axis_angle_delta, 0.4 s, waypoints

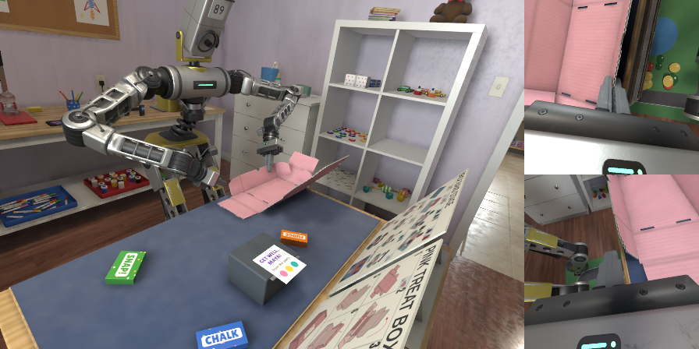R 379 -137 49, 1 82 -57, 100 0 2, 0. L 405 97 51, 41 -50 -77, -88 0 -47, 3. Base. Camera 1021 -754 494, -55 73 -41, 76 64 11

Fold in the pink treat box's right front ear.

right position: 0.3 -0.3 -0.3; rotation: 0.82 0.51 0.28 1.8
left position: 0.0 0.0 -0.1; rotation: -0.80 0.53 0.29 0.2; gripper: 0.0
base: 0.0 0.0 0.0
